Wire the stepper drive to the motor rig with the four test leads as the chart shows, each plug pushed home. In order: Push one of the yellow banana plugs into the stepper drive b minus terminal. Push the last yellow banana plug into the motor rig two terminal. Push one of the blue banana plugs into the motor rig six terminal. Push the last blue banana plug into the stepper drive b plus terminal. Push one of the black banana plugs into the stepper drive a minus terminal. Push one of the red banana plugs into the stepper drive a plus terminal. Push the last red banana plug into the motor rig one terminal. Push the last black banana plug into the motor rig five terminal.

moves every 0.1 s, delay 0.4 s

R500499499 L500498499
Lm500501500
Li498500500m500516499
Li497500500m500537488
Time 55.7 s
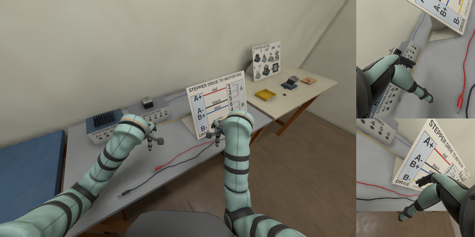C546 R544612333500600500504500600081t513490603i518589604m503589605e550620259 L474610327500600500496500400080t513510603i518411604m503410605e425614274

Li496500500m501547468
Li497500500m502535463
Lm501515474
hold
Lm500501495
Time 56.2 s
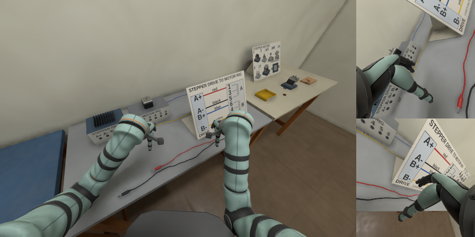C546 R544612333500600500504500600081t513490603i518589604m503589605e550620259 L474610327500600500496500400073t513510603i516411604m503439599e425614274

Lm500500496
Rm500499500
Ri498500500m500484499
Ri496500500m500463488
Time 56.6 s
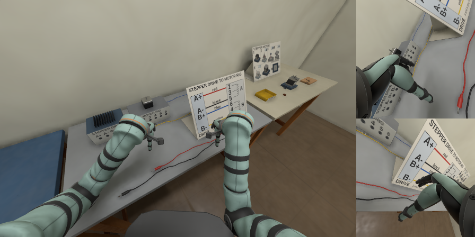C546 R544612333500600500504500600081t513490603i518589604m503589605e550620259 L474610327500600500496500400060t513511603i513411604m505463566e425614274

Ri496500500m501454468
Ri497500500m502465463
Rm501485474
hold
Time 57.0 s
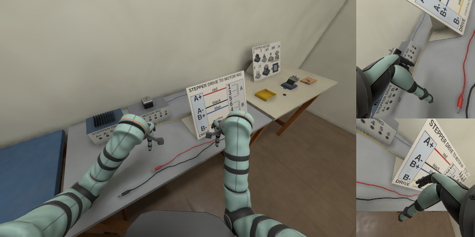C546 R544612333500600500504500600081t513490603i517589604m503579605e550620259 L474610327500600500496500400060t513511603i513411604m505463563e425614274

Rm500499495
Rm500500496 Li500501500
L495502502500498500500t500495501i500505501
L485507508500495500500i500506501
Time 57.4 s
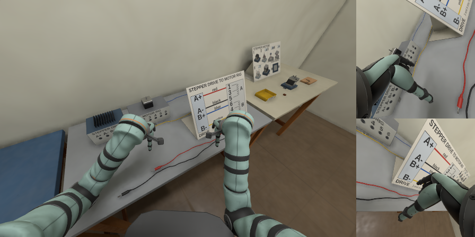C546 R544612333500600500504500600061t513490603i513589604m505537567e550620259 L474610327500600500496500400060t513511603i513411604m505463563e425614274

L474513515500491500500t500492500i499508495
R500498499 L464519521500488500500t500491495i499508490
L459521524501486500500t500488489i500507488
L458522524501485500500t500489487i501508489
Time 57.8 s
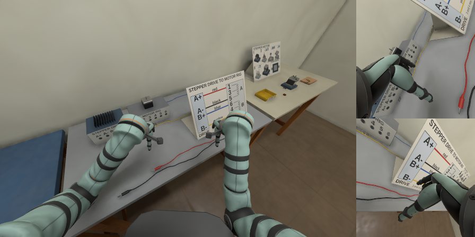C546 R544612333500600500504500600061t513489603i513589604m505537563e550620260 L472611328500600500498500400055t513508604i513417606m505463563e424613274

L458522524501485500500t500489491i501509494
L458522525501486500500t501490495i501510497e482492497
L461523524501486501500t501490498i500506499e486492499
L465524521501486501500t500496499i500505500e492495500
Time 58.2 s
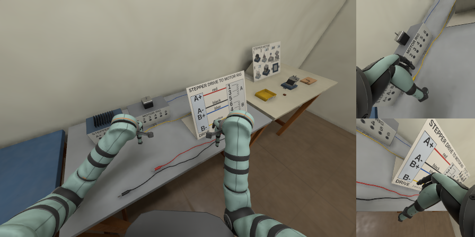C546 R544612333500600500504500600061t513489603i513589604m505537563e550620260 L456620338500600500517499401036t513494597i513429596m505463563e415612270

L475523514501488500500
L490522505501491500500i500502500
L499515500501495501500t500499500
Lt500498500
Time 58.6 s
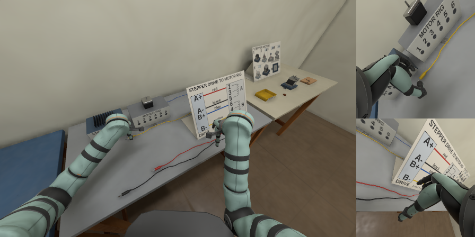C546 R544612333500600500504500600061t513489603i513589604m505537563e550620260 L438631349500600499538499408019t514483590i514439591m505463563e407609268

Lt500499500i500503499
L501499499t501495499i501507498m500500498
Lt500499500i500502500m500500499
Lt501499501i500498501
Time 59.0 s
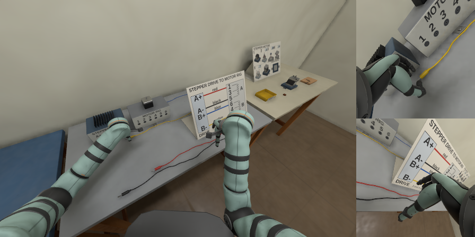C546 R544612333500600500504500600061t513489603i513589604m505537563e550620259 L434639352500600500548500412017t513482590i514441592m505463563e408610267

Lt500501501m500500501
hold
L501497499
L501496498
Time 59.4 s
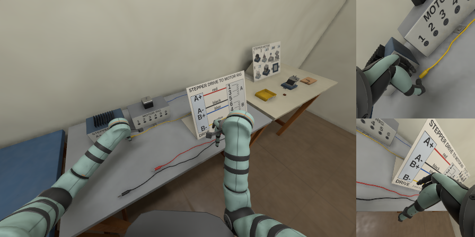C546 R544612333500600500504500600061t513489603i513589604m505537563e550620259 L434639352499600500548501412012t514479590i515445591m505464561e408610267

hold
hold
hold
L502505505500499499500
L503512510499497499500
